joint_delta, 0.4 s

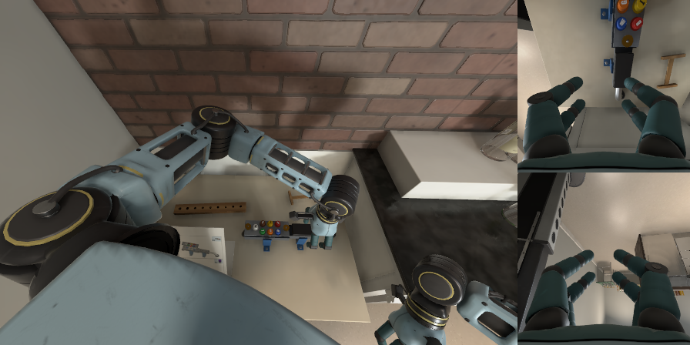R joints 58 66 -94 127 88 -100 136, 191 -269 1063, -61 -20 -76, 31 -95 0, 26, tips 18 -21 131, 19 21 131, -19 20 131, -19 -21 131. L joints 78 16 -101 102 -105 79 117, 369 -11 1061, -1 1 -100, 88 47 0, 55, tips 18 35 131, 19 -36 131, -19 -36 131, -19 36 131. Torso joints 924. Base. Camera 118 36 1616, 52 31 -80, 50 -86 0

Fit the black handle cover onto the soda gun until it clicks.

done
